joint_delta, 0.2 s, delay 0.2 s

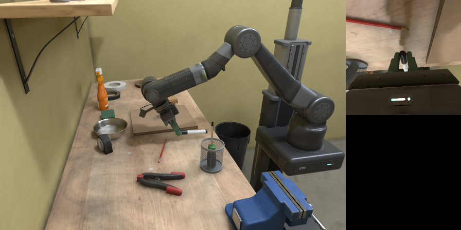R joints 91 58 52 2 98 2, -11 -555 43, 5 47 -88, -100 6 -2, 19. Torso joints 441. Camera 897 -739 568, -89 16 -44, 18 98 -1

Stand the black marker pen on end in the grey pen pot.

R508406559538423383481
